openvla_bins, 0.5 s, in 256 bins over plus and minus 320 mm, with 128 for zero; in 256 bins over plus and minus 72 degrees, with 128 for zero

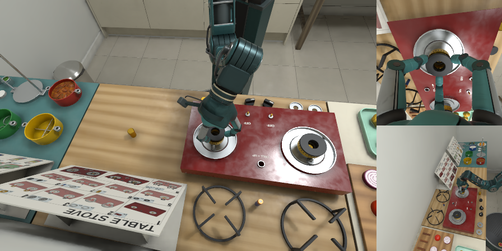R 82 16 598, 7 49 87, 71 -64 30, 54, tips 0 -35 152, 31 18 152, -30 17 152. Base. Camera 654, -8 -49 -87

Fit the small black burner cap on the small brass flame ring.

129 129 129 127 128 128 68 128 128 128 128 128 128 128 128 128 128 128 128
